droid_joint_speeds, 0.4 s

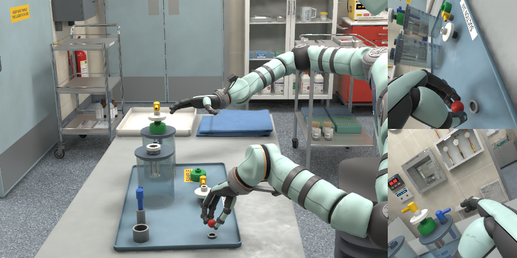R joints 82 58 -83 94 -35 -10 -148, 622 -48 180, 10 96 -24, 99 -11 0, 81, tips 13 -31 89, 18 110 90, 3 110 91. L joints 9 63 -1 122 72 -74 3, 466 365 43, 29 31 -90, -74 67 0, 15, tips 13 -25 104, 18 -53 105, 3 -52 105. Torso joints 235. Base. Camera 222 1432 620, 25 -92 -30, -97 -25 -2

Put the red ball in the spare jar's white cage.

[0.00, 0.00, 0.00, -0.01, 0.00, 0.01, 0.00, 0.00, 0.000, 0.000, 0.000, 0.000, 0.000, 0.000, 0.000, 0.000, 0.000, 0.76, 0.21, -0.25, -0.09, 0.43, -0.45, 0.43, 1.00, 0.000, 0.000, 0.000, 0.000, 0.000, 0.000, 0.000, 0.000, 0.000, 0.000, 0.000, 0.000, 0.000]
